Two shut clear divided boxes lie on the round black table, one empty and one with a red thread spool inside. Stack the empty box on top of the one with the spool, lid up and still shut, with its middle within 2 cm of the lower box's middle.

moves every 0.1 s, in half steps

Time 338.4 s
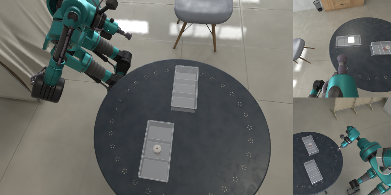C561 R480618373580560497499496400040e407639340

hold
R508504499
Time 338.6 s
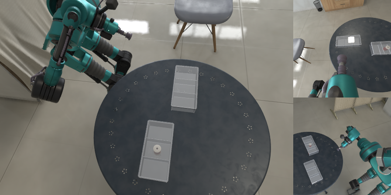C561 R480618373580560497499496400040e407639340

R522512496
R540520492500500506500
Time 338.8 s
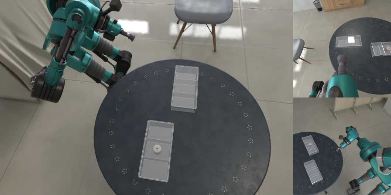C561 R483619372579561497499496400040e407639340

R555528488501500515500
R569538485500500523500
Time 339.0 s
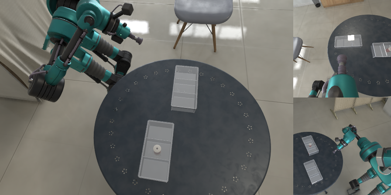C561 R488622371576565497499496400040e409634338

R577546483501500532500
R581550483502500535500
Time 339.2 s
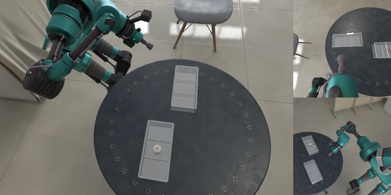C561 R499628369565576498500497400040e413624335

R579552484501500538500
R577556484500500536500
